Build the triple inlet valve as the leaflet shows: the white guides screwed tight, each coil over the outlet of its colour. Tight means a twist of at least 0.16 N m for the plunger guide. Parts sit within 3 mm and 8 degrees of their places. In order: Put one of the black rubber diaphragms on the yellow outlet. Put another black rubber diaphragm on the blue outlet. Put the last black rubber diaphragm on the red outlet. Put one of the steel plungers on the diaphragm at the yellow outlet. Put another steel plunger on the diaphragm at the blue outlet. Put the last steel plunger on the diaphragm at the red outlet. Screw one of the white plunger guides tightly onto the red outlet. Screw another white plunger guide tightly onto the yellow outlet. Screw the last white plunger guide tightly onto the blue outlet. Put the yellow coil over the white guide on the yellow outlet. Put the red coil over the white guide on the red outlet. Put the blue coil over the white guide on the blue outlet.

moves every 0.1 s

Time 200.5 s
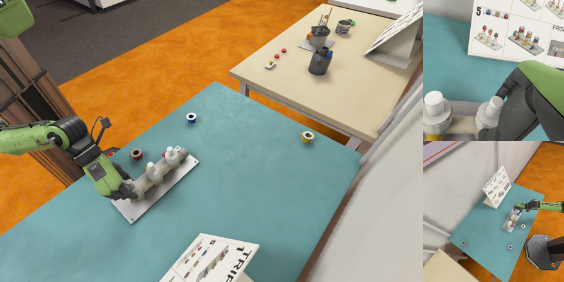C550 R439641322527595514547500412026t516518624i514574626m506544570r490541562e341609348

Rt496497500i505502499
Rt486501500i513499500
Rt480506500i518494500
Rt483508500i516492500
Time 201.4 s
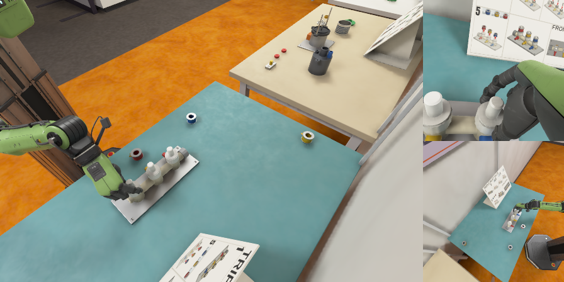C550 R439641322527595514546500411012t497528624i533564626m506544570r490541562e341609348

Rt511507499i492490497
Rt513507499i492491497
Rt515507499i491491497
Rt517507499i490491497
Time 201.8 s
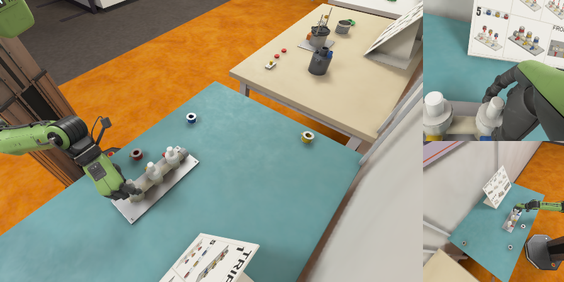C550 R439641322527595514547500412014t499526623i529567626m506544570r490541562e341609348

Rt518508498i490490496
Rt518509498i491489496
Rt517511498i493488497
Rt513511499
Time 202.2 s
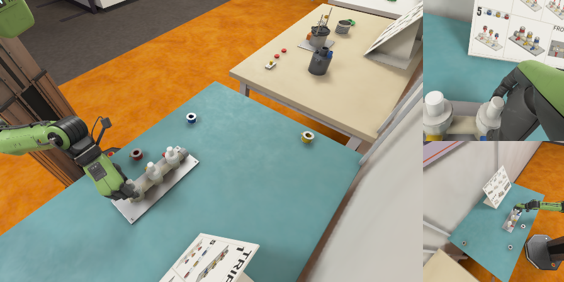C550 R439641322527595514547500412020t506522623i517571626m506544570r490541562e341609348

Rt511505500i499493499
Rt510496501i499501500
Rt510493501i499504500
Rt506495500
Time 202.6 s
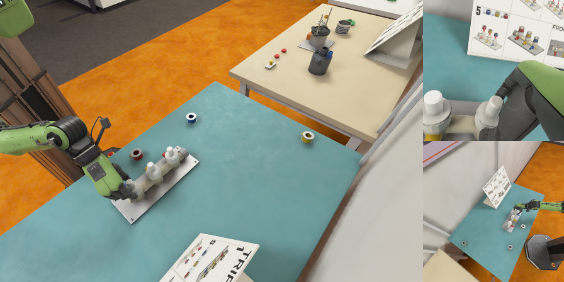C550 R439641322527595514547500412024t514519624i515573626m506544570r490541562e341609348

hold
Rt498499500
Ri501501500
Rt500501500i500501500
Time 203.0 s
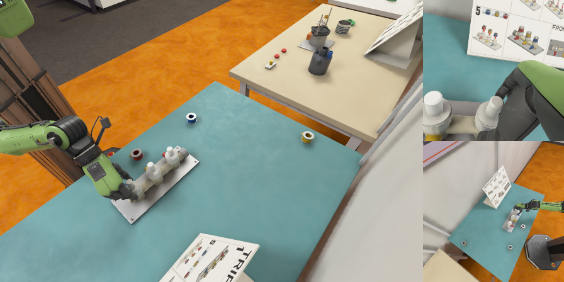C550 R439641322527595515546500411029t516515624i514576626m506544570r490541562e341609348

Rt500501500m500500503r500499502
Rt499501500i500501499m500500504r500499504
hold
Rt499498501i500503500
Rt500498500i500503500
R500500501
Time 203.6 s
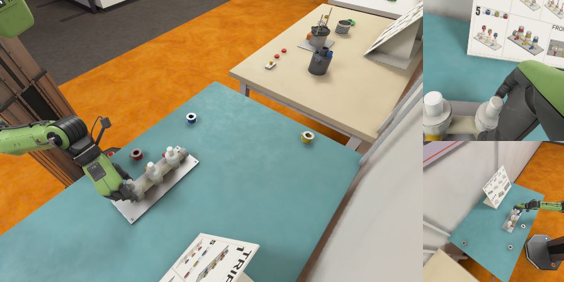C550 R439641322527595514546500411032t515515625i515579625m506544574r490540566e341609348

R500499501
R500495500500501500500
R500490500500502500500
R504480499500502501500
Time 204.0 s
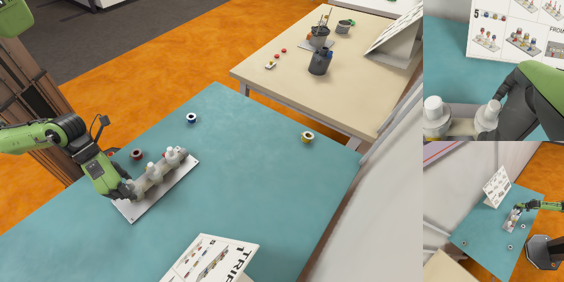C550 R439639322527595514546500411032t515514624i515580625m506544574r490540566e341609347

R509470497499502502500
R518474493497498504500
R527486488496494507500
R533500486495490509500
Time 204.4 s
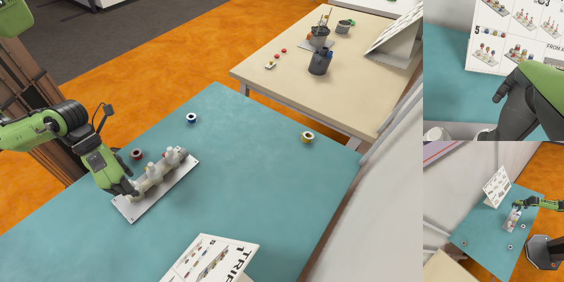C550 R444628320523597512546500411032t515514624i515580625m506544574r490540566e353606345

R534510485494487509500
R532516485493485508500
R530518486493485507500
R526518487494486505500
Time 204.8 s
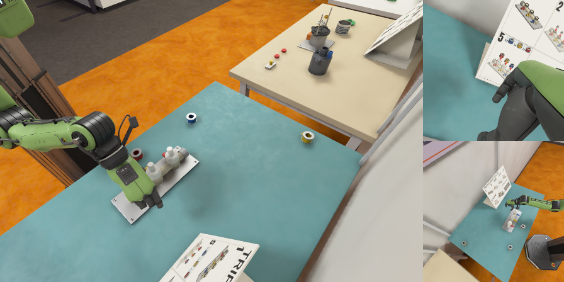C550 R459633312506600506565501424032t515514624i515580625m506544574r490540566e369600346

R522518489495488504500
R516516493496491502500
R509512496497494501500
R503507498
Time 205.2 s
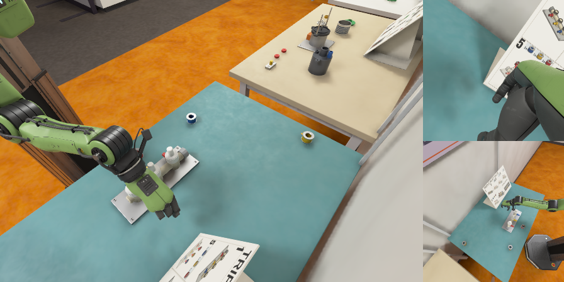C550 R466640308500600501575500434032t515514624i515580625m506544574r490540566e377595346

R500503499
hold
hold
hold
hold
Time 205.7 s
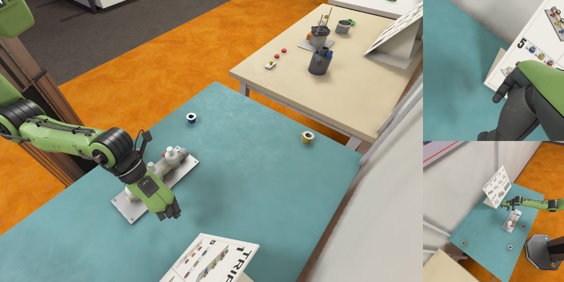C550 R466640307500600500575500434032t515514624i515580625m506544574r490540566e377595346

B501500501
B507500505
B518500513
B530501523
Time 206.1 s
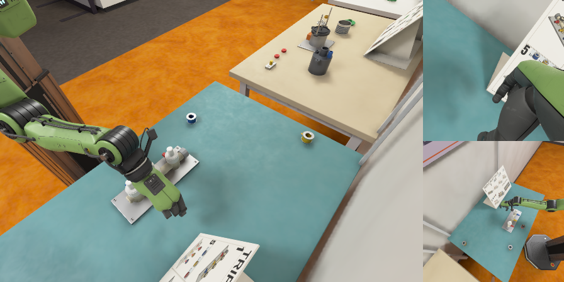C550 R472640309501600500577499436032t515514624i515580625m506544574r490540566e381595346

R505504501 B540501533
B548502539
B555503543
B561503546
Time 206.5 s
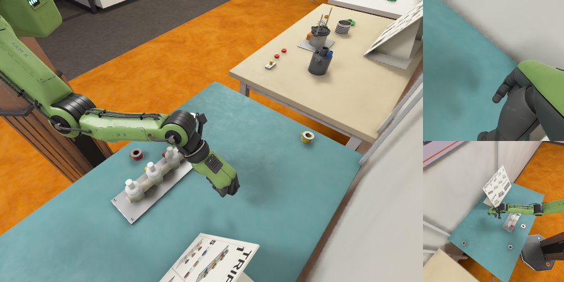C550 R503640323501600500583500444032t515514624i515580625m506544574r490540566e410595350

B564503547
B566503549
B565504548
B563503546
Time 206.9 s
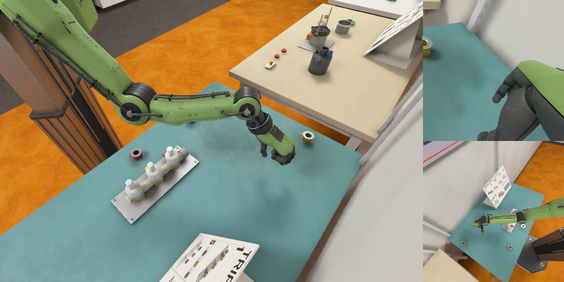C550 R550641350500600501591500459032t515514624i515580625m506544574r490540566e448595360

B558503541
B551502537
B542502530
B533502523
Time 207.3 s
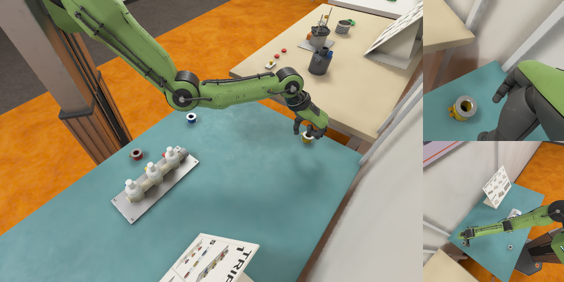C550 R578641372500600500595500469032t515514624i515580625m506544574r490540566e478595372

B523501516
R498500499 B512501506
hold
hold
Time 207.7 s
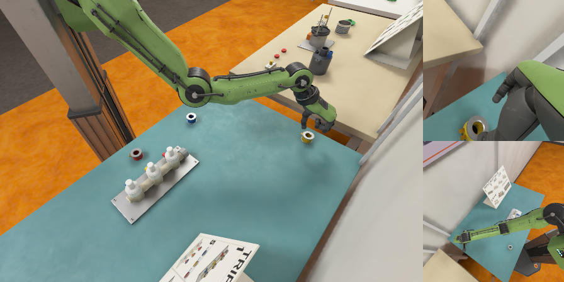C550 R583641376500600500595500470032t515514624i515580625m506544574r490540566e486595375

hold
hold
hold
hold
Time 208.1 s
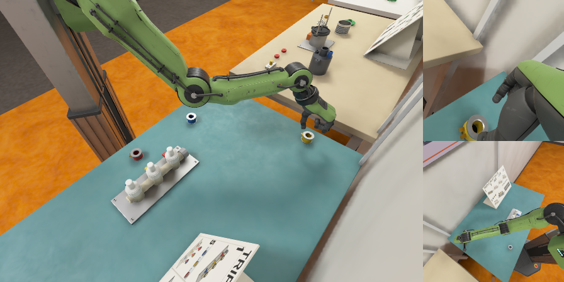C550 R583641376500600500596500470032t515514624i515580625m506544574r490540566e485595375

hold
R499501500t500501500i500499500 B500500500
R498507501500499500500
R497513502
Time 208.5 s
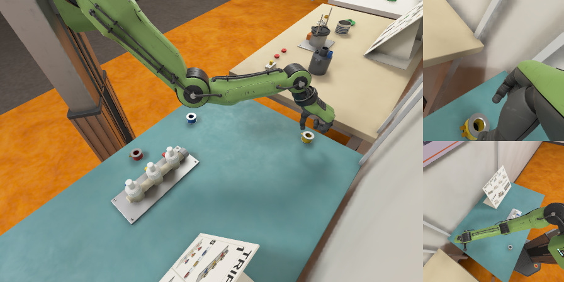C550 R582641376500600500596500471031t515515624i515579625m506544574r490540566e485596375

R497518502500499500500
R497520501500498500500
R498517500
R500512500500499500500
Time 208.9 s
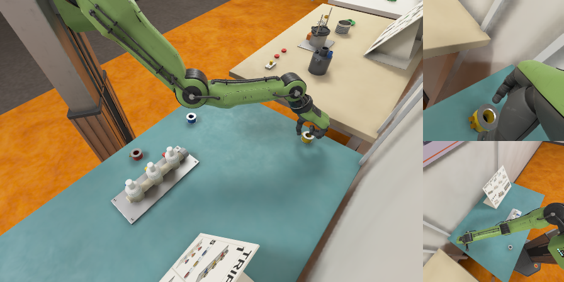C550 R581649376500600500596500473031t515515624i515579625m506544574r490540566e484597376

R500507501
hold
hold
hold
R500501500t500505500i500495500
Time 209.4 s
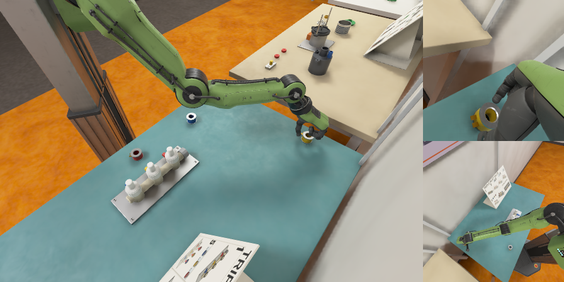C550 R581650376500600500596500473031t515515624i515578625m506544574r490540566e484597376

hold
Ri500495500
Rt500504500i500495500
Ri500495500
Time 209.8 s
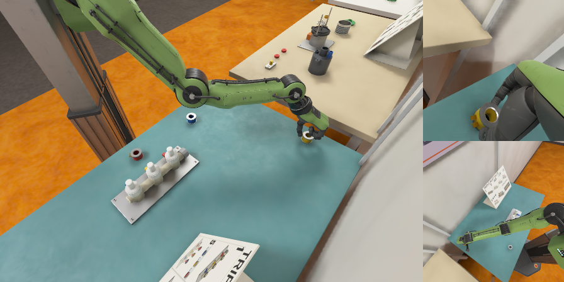C550 R581650376500600500596500473022t515521624i515572625m507544574r490540566e484597376

Rt500503500i500495500
Rt500499500i500499500
Rt500505499i501495499m500500499
Rt501511498i502490498m500500497r500500497
Rt501515497i502487497
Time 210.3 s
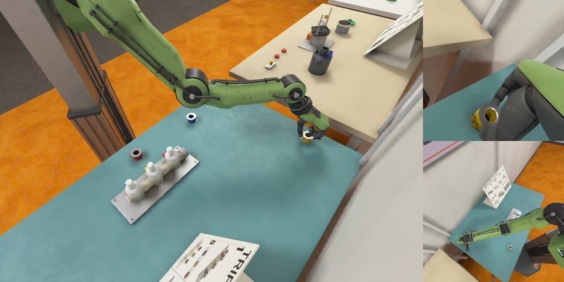C550 R581650376500600500596500473019t515523624i516569625m507544572r490540564e484597376

R500498500t501513497m500500497r500500497
R500493500t501514497i501486497m500500497r500500497
R496485498500502500500m500500497r500500497
R488477496500504500500m500500497r500500497
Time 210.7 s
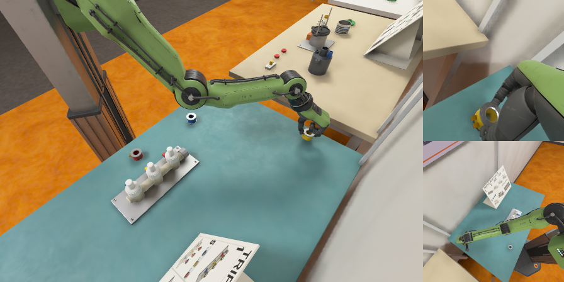C550 R580645376500600500596500471018t515524624i515569625m507544568r490540560e483597375

R480471493500506500500m500500497r500501497
R475467490500508500500
R472466489500509500500m500500497r500501498
R470467489500510500500
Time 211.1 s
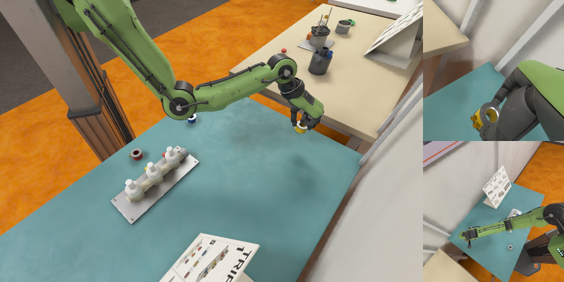C550 R568631372501600500592499460018t515524624i515568625m507544565r490541557e475601368

R472471490500510501500
R477476491500508501500m500501498r499501499
R483481493500507501500
R488488496500505501500
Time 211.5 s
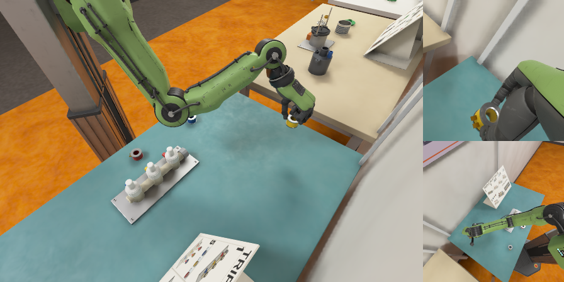C550 R559621369501600500587500450018t515524624i515568625m507545563r489542556e471601362

R494494498
hold
hold
hold
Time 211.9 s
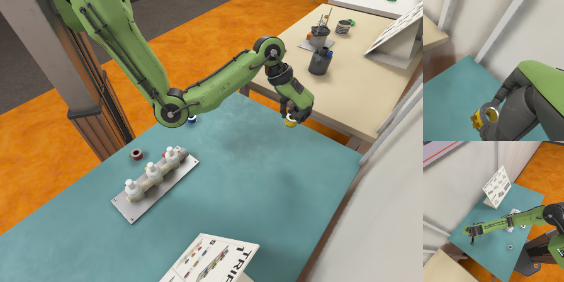C550 R558620368500600500586500449018t515524624i515568625m507545562r489542556e471601361

B498500500
B491500499
B481500497
B471500496
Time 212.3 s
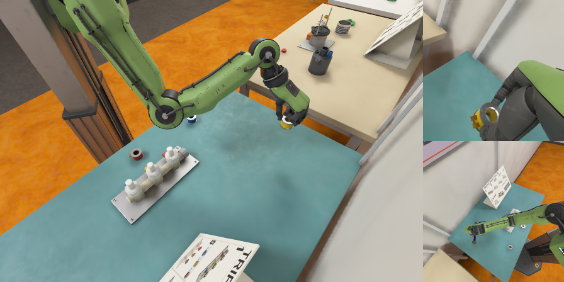C550 R553620366500600500585500448018t515524624i515568625m507545562r489542556e467601360

B462500496
B454500495
B447500494
B441500492
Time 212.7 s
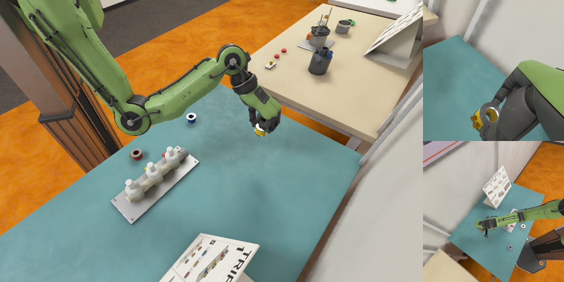C550 R531620359500600500585500447018t515524624i515568625m507545562r489542556e446601355

R498500500 B437500491
B433501489
B432501489
B432501491
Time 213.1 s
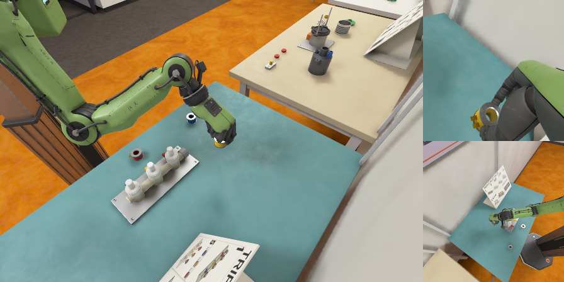C550 R499620349500600500583500444018t515524624i515568625m507545562r489542556e416601348

B434500492
B437500491
B441500491
B447500491
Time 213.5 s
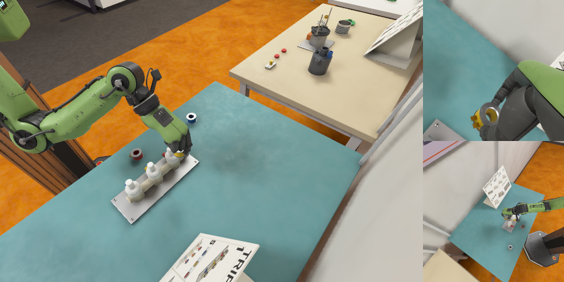C550 R474620342500600500582500442018t515524624i515568625m507545562r489542556e387601342

B454500492
B462500494
B471500496
B481500497
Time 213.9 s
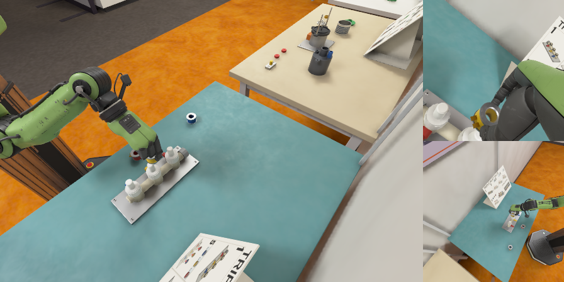C550 R454619337500600500580500441018t515524624i515568625m507545562r489542556e369601339

B491500498
hold
hold
hold
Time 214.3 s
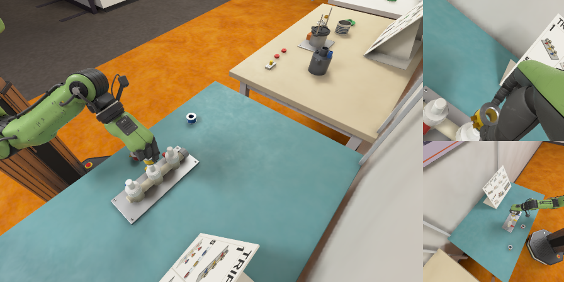C550 R454620336500600500580500440018t515524624i515568625m507545562r489542556e366601338

hold
hold
hold
hold
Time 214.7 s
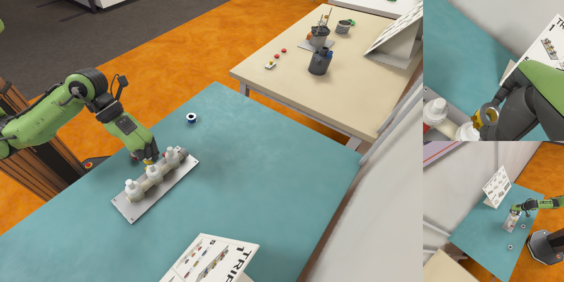C550 R453620336500600500580500440018t515524624i515568625m507545562r489542556e366601338

hold
R499502500
R498503500
R498505500500500499500
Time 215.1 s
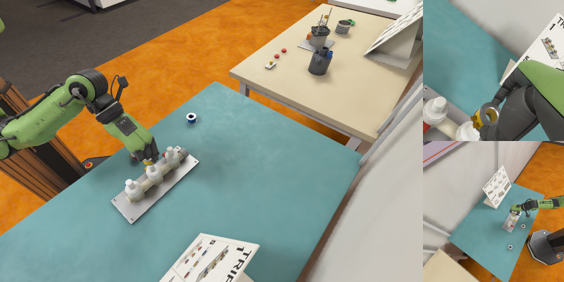C550 R453620336500600500580500440018t515524624i515568625m507545562r489542556e366601338

R499506500
R499506501500500499500
R498506501
R497506501500499499500
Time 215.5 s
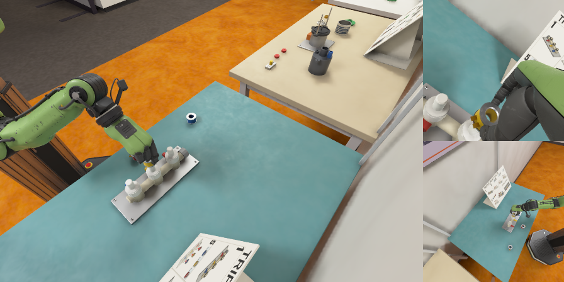C550 R452623336502600500580499441018t515524624i515568625m507545562r489542556e364602338

R498505501
R498506501
R498507500500500499500
R499507500500499499500
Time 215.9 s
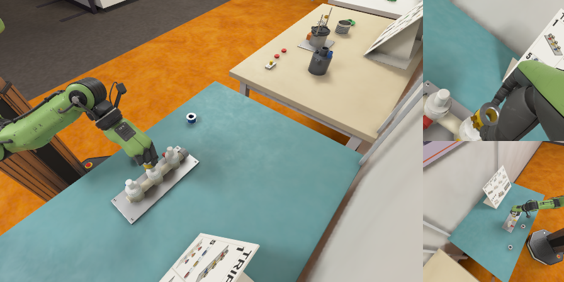C550 R452625336503600500581498441018t515524624i515568625m507545562r489542556e361603337

R500505501
R500506501
R500506501
R500506501500499500500
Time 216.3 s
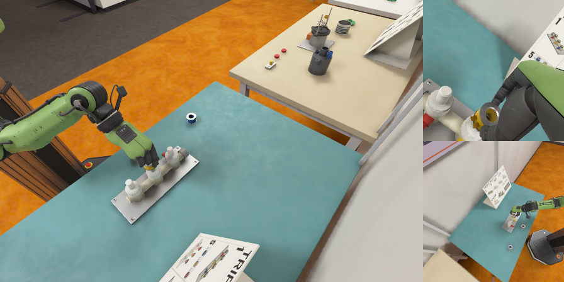C550 R452627336503600500582498442018t515524624i515568625m507545562r489542556e360604338

R500506500
R499506500
R499506500500499500500
R500507501
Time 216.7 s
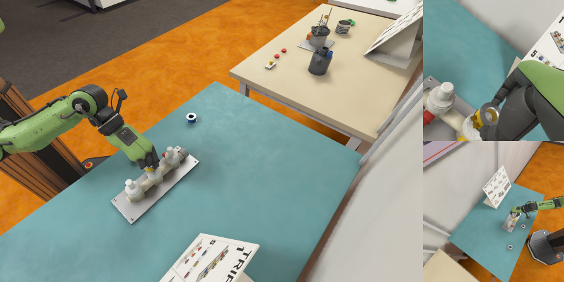C550 R451630336503600500582498443018t515524624i515568625m507545562r489542556e359604338

R501506501
R500506500500499500500
R500506500
R500506500
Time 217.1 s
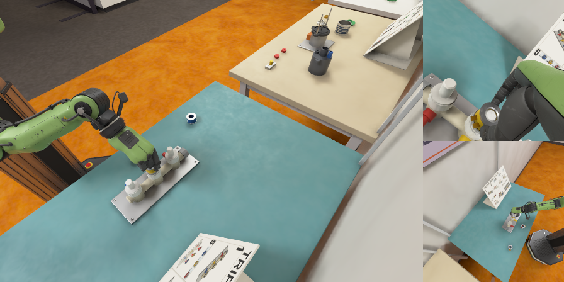C550 R452632336503600500583498444018t515524624i515568625m507545562r489542556e359604338

R500505501
R500505501500499500500
R500504500
hold
hold
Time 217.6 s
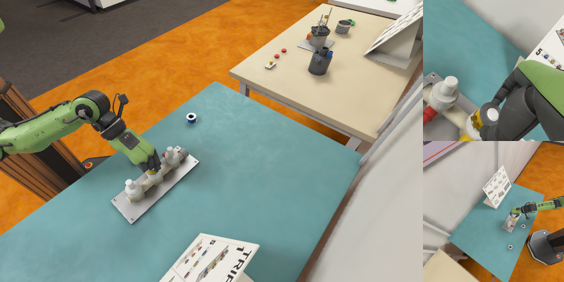C550 R452633336503600500583498445018t515524624i515568625m507545562r489542556e358605338

Rt502512498i502488497r500501500
Rt501505499i501495499
Rt499500500i500501500r500499500
Rt500498500i500502500r500499500
R500502501t500497500i500503500
Rt500496500i500503500
Rt500491500i500510500m500499504r500499503
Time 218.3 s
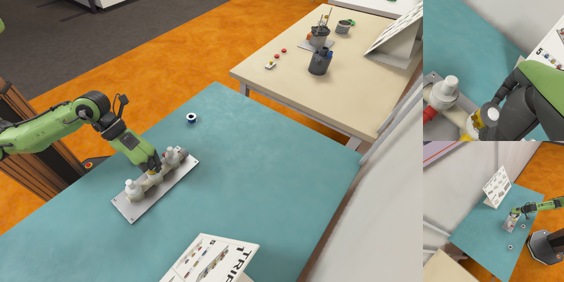C550 R452634336503600500583498445024t515520624i515572625m507545562r489542556e358605338

Rt500491500i500511500m500499506r500499505
Rm500500506r501498506
Rm500500506r501499506
Rm500500505
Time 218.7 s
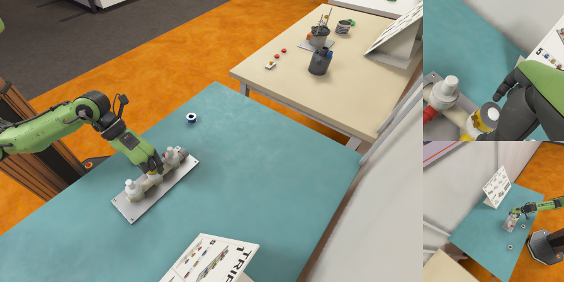C550 R452634337503600500583498445037t515511624i515583625m507544570r490540563e358605338

Rt500499500m500499504r500500503
hold
R500500500
R500499500
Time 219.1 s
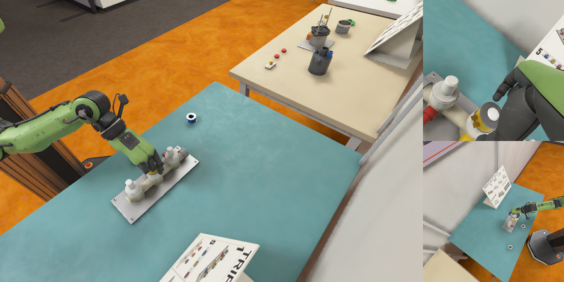C550 R452634337503600500583498445038t515510624i515583625m507543574r490540566e358605338

R499495501500501501500
R498489502500502502500
R489489507500500502500
R477493515499497502500
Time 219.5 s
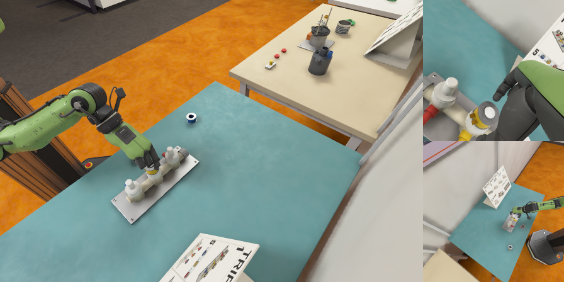C550 R448629339501600500583500445038t515510624i515583625m507543574r490540566e359605338

R469497519500494501500
R469500519500494501500
R478509513500494501500
R491518507500495500500
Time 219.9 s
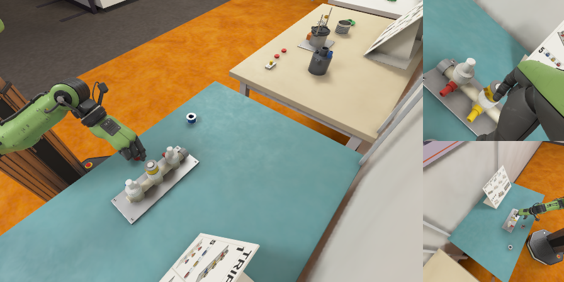C550 R437631345500600500588500452038t515510624i515583625m507543574r490540566e349608339

R501518505500496500500
R508511507500496500500
R513505508500496500500
R515502506
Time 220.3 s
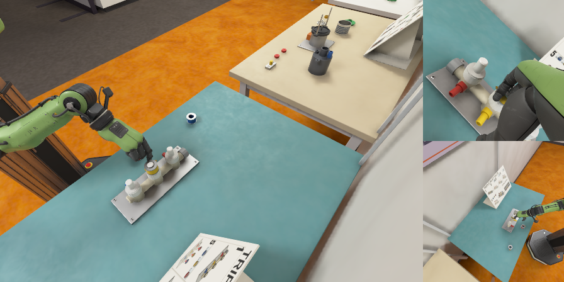C550 R441635348500600500591500458038t515510624i515583625m507543574r490540566e349609342

R516501502500499500500
R517501499500500500500
R516501495500501500500
R514501492500503500500
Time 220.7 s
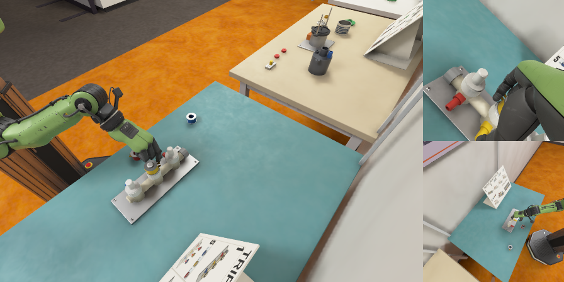C550 R448635346500600500590500457038t515510624i515583625m507543574r490540566e355608344

R511501489500504500500
R508501488500505500500
R505500489500504499500
R502500491500503499500
